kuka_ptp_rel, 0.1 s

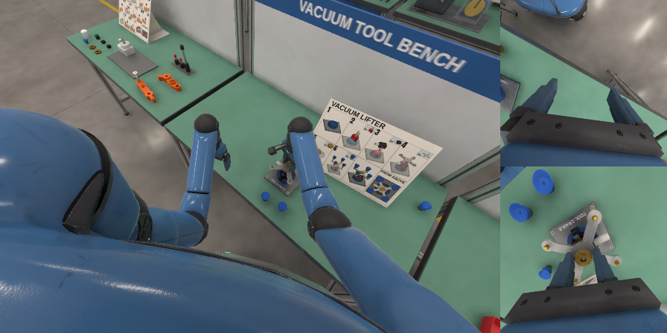R joints -29 37 60 0 -97 69, 575 58 112, 0 0 -100, 64 77 0, 37. L joints 18 9 104 0 -113 -18, 460 336 120, 0 0 -100, 0 100 0, 94. Torso joints 741. Base. Camera 93 27 851, 47 20 -86, 39 -92 0

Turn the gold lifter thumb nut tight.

R: PTP_REL {A1 0.01, A2 0.04, A3 -0.11, A4 0.02, A5 0.09, A6 -11.86}
